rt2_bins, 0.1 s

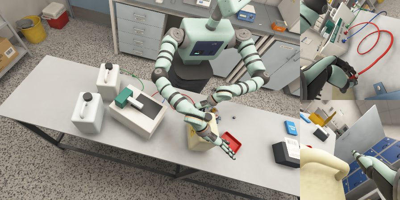R 719 -150 169, 29 23 -93, 67 64 37, 25, tips 47 87 62, 22 121 81, 4 129 86. L 476 -121 56, 16 0 -99, -1 100 0, 10, tips 11 -26 104, 21 -47 106, 5 -50 105. Base. Camera 848 -544 853, -51 16 -85, 13 99 11

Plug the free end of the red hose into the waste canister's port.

0 129 128 122 128 128 128 173 128 128 128 128 128 128 128 128 128 128 128 128 128 128 128 255 128 128 128 128 128 128 128 128 128 128 128 128
